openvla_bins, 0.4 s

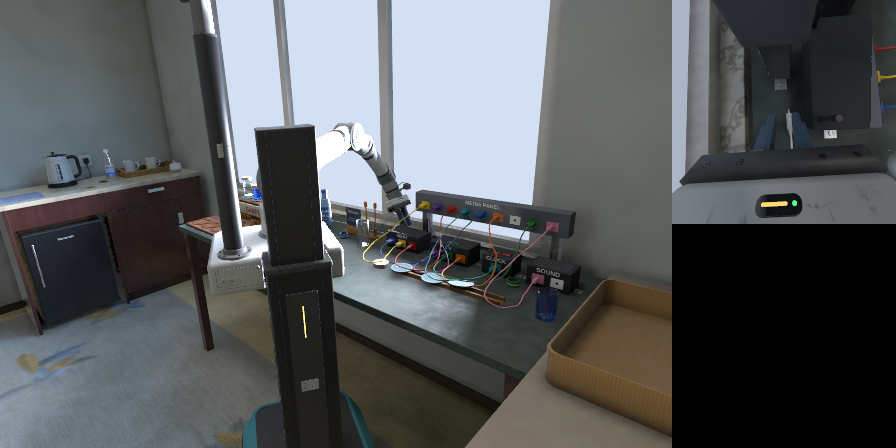R 307 -1 1775, 40 91 -6, -69 26 -68, 22. Base. Camera 615, -6 -95 -30

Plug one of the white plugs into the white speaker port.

124 155 134 128 132 129 44 128 128 128
